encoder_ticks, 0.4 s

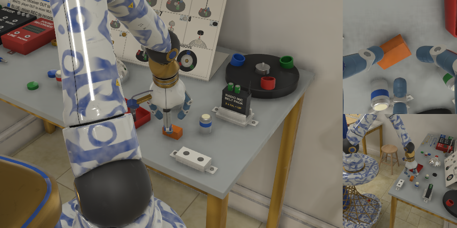R joints -42 33 -38 120 51 25 -51, 509 83 829, 25 4 -97, 92 29 25, 45, tips 0 -30 147, 26 15 146, -26 15 147. Torso joints 484. Base. Camera -333 -242 1507, 75 29 -59, 35 -94 -1
1566,2426,1614,3414,2623,2337,1473,45,0,-30,147,26,15,146,-26,15,147,484,0,0,2048

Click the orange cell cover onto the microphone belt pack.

1617,2453,1677,3416,2674,2294,1421,45,0,-30,147,26,15,146,-26,15,147,484,0,0,2048
